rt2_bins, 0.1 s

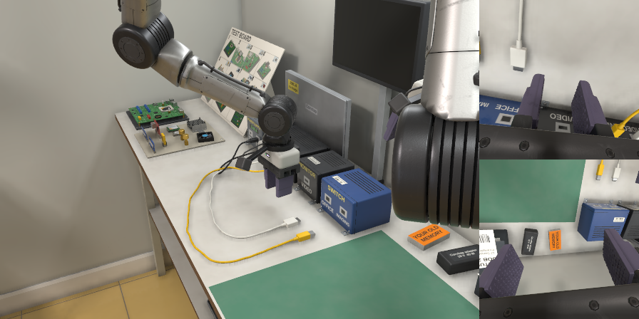R 170 -190 274, 0 29 -96, 21 94 28, 94. L 238 126 70, 0 1 -100, 41 91 0, 35. Base. Camera -518 -371 604, 70 56 -45, 61 -79 -5

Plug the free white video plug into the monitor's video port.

0 128 128 128 128 128 128 0 120 119 128 128 128 129 161 128 128 128
